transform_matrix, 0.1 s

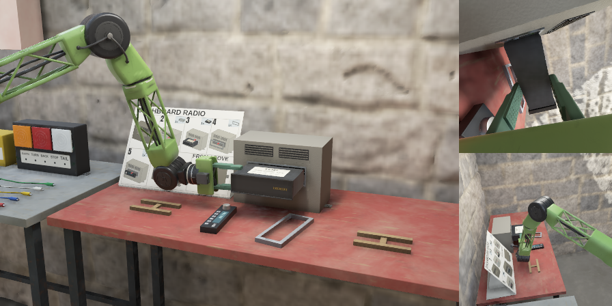R 994 -326 110, 51 -86 4, -2 4 100, 50. Base. Camera 138 -1453 550, 57 79 -25, 81 -59 -1
matrix: 0.857 -0.023 0.514 0.994 0.515 0.036 -0.857 -0.326 0.001 0.999 0.043 0.110; gripper: 0.050
base: 0.000 0.000 0.000

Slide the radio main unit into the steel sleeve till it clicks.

matrix: 0.857 -0.035 0.514 0.998 0.515 0.053 -0.855 -0.324 0.003 0.998 0.063 0.112; gripper: 0.041
